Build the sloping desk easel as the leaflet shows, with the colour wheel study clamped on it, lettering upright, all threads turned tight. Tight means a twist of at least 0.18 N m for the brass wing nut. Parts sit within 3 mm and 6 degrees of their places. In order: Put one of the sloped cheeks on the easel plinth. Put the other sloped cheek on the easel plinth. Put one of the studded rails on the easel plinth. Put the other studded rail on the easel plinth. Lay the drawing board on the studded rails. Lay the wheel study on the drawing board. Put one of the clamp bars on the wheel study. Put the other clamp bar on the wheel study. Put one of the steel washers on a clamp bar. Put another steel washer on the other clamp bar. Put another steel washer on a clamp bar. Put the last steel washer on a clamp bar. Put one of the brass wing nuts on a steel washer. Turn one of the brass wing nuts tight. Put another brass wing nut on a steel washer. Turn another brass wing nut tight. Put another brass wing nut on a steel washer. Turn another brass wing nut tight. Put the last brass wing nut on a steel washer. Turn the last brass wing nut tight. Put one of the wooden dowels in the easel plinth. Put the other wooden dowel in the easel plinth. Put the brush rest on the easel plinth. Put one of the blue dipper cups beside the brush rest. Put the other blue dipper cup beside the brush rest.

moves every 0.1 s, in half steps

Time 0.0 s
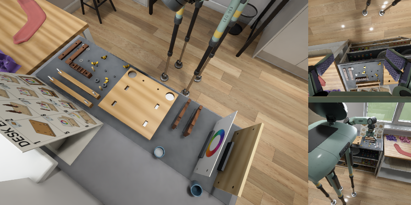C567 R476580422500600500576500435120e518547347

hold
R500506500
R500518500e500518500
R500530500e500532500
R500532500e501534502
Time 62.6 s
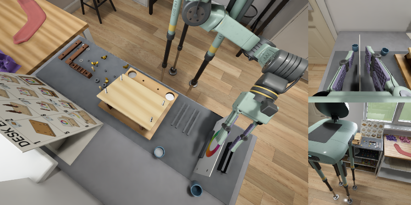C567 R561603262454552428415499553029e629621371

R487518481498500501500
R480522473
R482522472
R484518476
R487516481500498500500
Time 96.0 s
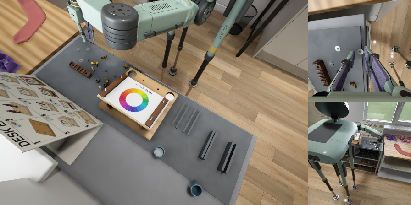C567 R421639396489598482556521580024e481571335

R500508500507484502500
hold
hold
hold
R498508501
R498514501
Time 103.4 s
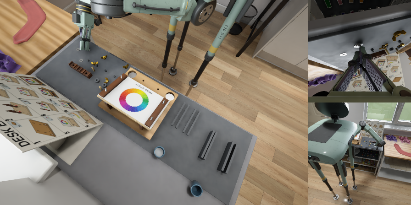C567 R419639380485570430581468451000e472561352

R510508518
R519506532
R524506540
R523506539
R519506532
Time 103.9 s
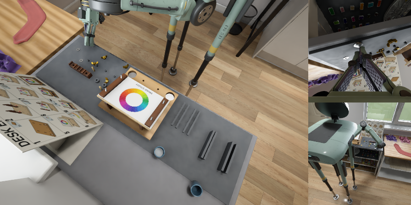C567 R424639388485569430581468451000e470561356

R513506521
R508506510
R503506503
hold
hold
R503500501509490508524
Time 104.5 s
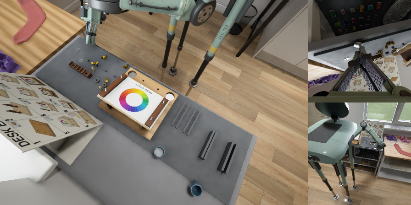C567 R425639390485570430582469451000e470561357

R503496501516478518500
R503492501527462531500
R503492503534450539500e522508453
R504494501540440544500
R506498500542432543500
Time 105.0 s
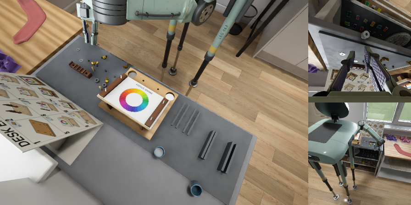C567 R426637390487583446599508487024e474562348

R506498500540428539500
R507500502542424537500
R509502501542422532500
R509504501540422527500
R507506502537428522500
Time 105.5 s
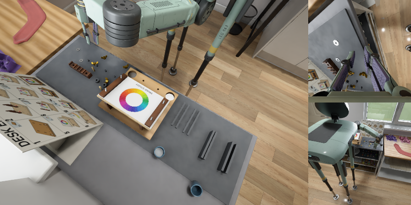C567 R428637391489595471577527558024e483567334

R504508501533436516500
R502510499525450511500
R500512500514468504500
R499508503507486502500
hold
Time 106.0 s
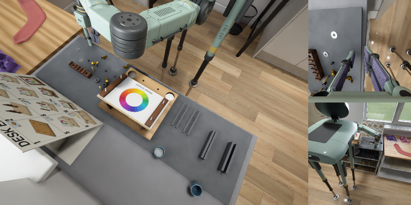C567 R428639391490598483552520583024e487572328

hold
R502500499500500500500
hold
R500500500
hold
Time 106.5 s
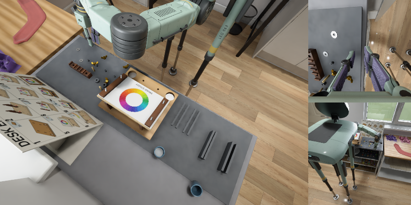C567 R429639391490598483552520583024e488572328

hold
R497498497499500498476
R480492490499504498500
R460486480496510495500
R439480468485532482500
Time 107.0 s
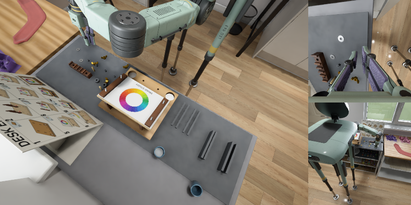C567 R423637388492598481557520580008e486571329

R430478462477554468500
R436478466475570456500
R453484473474578447500e441488583
R463494478478576446500e446488585
R469504483482568447500e454486585
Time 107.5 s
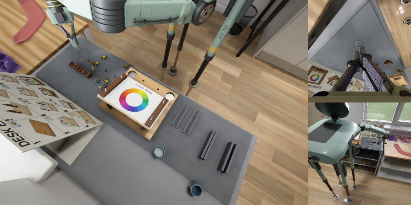C567 R409634380515590460596496526000e472568348

R481514487488550458500e468490568
R492520494493532473500e480498542
R499514496496514489500
R499506498
hold
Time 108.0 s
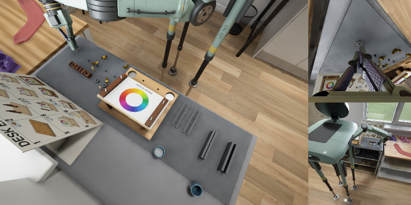C567 R407637379521585452598480508000e467568358

hold
R501494502503490509522
R501490502508476518500
R501490504516456530500
R504496505523442537500
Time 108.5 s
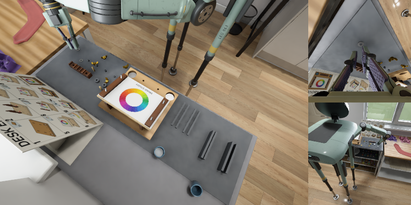C567 R408635379517592463596494529017e470566353

R506500504528430539500
R506504506532424538500
R504508505531426530500
R501510504531434523500
R499512504524454515500
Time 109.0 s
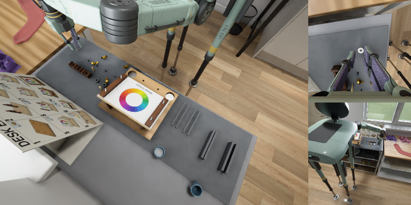C567 R409637381502600495561503579022e482566336

R501512502515470508500
R501508502508486504500
hold
R500500500500500500500
hold
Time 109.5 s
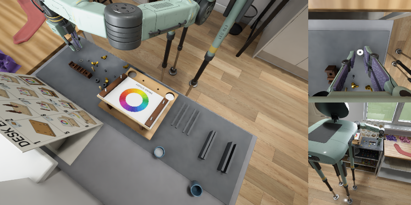C567 R409638381500600500553500585022e484568332

R500502500
R500508500
R502514499
R502516499
R500512500
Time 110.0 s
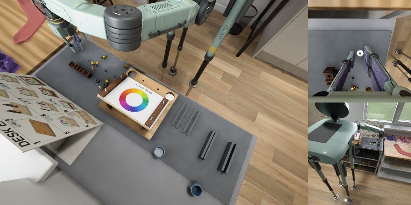C567 R409641381500600500553500585022e484569332

R500510500
R500508500
hold
hold
R500508500500500500490
R500508500500500500490
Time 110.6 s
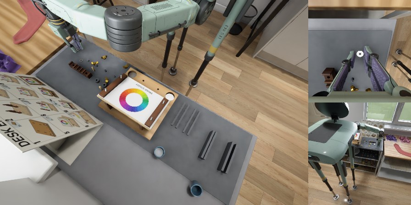C567 R409641381500600500553500585020e484569332

R500508500500500500490
R500506500499500498496
hold
hold
R500510500500500500500
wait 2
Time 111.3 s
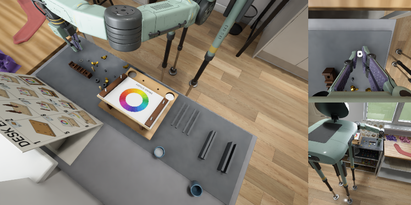C567 R409641381500600500553500585013e484569332

R502504499500500500507
R502500499
R500498500
R500500500
hold
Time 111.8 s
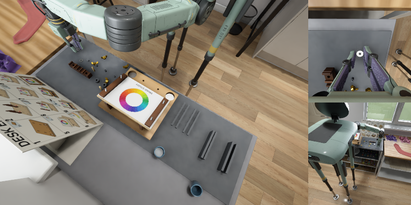C567 R409641381500600500553500585020e484569332

R500504500
R500504500
R500504500
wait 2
R500502500500500500495
hold
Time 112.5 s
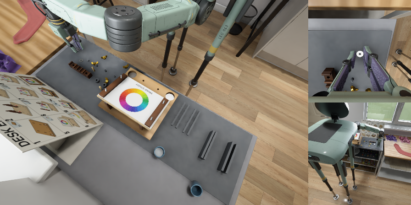C567 R409641381500600500553500585018e484569332

R500502500500500500497
hold
hold
hold
hold
hold
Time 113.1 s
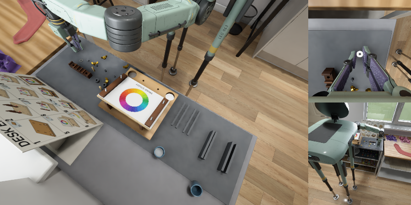C567 R409641381500600500553500585015e484569332

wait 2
R500500500
R500498500
R500496500
R500494500
R500494500
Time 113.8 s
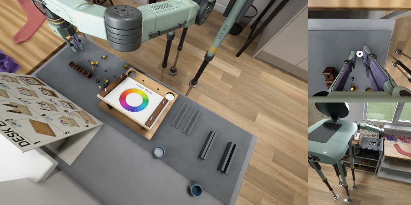C567 R409640381500600500553500585015e484569332

R500494500
hold
hold
hold
R499494498494512500484
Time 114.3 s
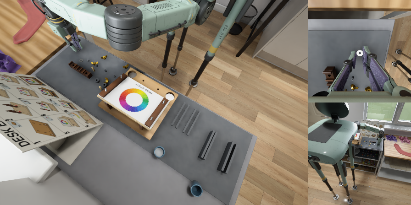C567 R409639381500600500553500585015e484569332

R499488498485528501500
R498488501475550502500
R498490501468568498500
R497492499462578494500
R496492499458582489500
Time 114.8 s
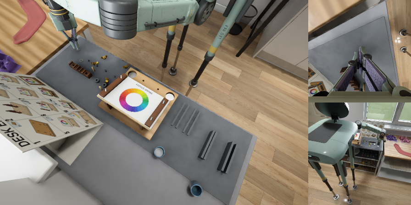C567 R408637381496597478586515549000e481563338

R494494502454582482500
R494494502452580476500
R494496502452578470500
R494496502453574465500
R494500502454566465500
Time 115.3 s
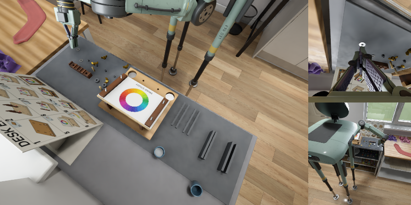C567 R407636381489583445597497476000e473559352

R496504501459556465500
R498508501470538474500
R498510501482522483500
R500508500491510491500
hold
